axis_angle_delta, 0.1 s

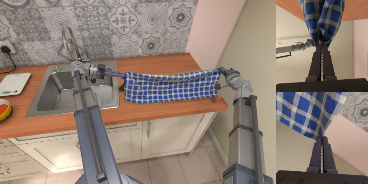R 883 74 1081, 81 52 -28, -3 51 86, 3. L 496 505 1082, 64 -71 -27, 74 67 0, 2. Camera 26 49 1611, 56 41 -72, 59 -81 0

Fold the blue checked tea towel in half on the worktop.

right position: -0.2 -0.4 1.2; rotation: 0.95 0.03 0.31 6.4; gripper: 0.5
left position: -0.4 -0.6 1.2; rotation: -0.71 -0.71 0.00 3.1; gripper: 0.0
